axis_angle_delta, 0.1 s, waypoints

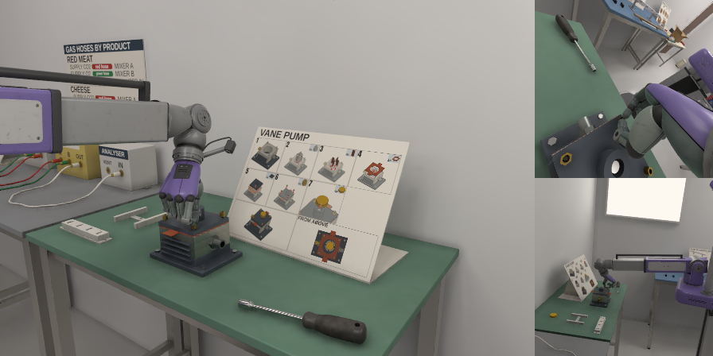R 652 64 917, 7 5 -100, -77 -64 -8, 0, tips 19 37 105, 19 55 103, 7 33 71, -8 29 65, -17 31 57. Base. Camera 194 -651 1235, 67 70 -25, 73 -69 -1

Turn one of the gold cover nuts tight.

position: -0.1 0.0 -0.3; rotation: 0.10 0.16 -0.98 2.8; gripper: 0.0; thumb: 0.2 2.3 -1.9; index: 0.5 -2.0 -1.6; middle: 0.0 -0.1 -0.1; ring: -0.1 0.0 -0.1; little: 0.1 0.0 0.1
base: 0.0 0.0 0.0
